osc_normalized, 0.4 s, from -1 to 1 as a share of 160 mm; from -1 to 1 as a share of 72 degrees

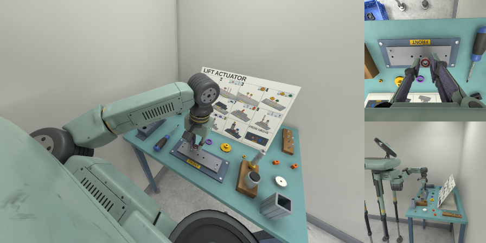R 502 157 84, 0 -1 -100, 2 100 -1, 24. Base. Camera 226 45 487, 62 39 -68, 54 -84 0

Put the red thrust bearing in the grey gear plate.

[-0.003, 0.081, -0.116, -0.001, 0.000, 0.014, 1.00, 0.000, 0.000, 0.000]
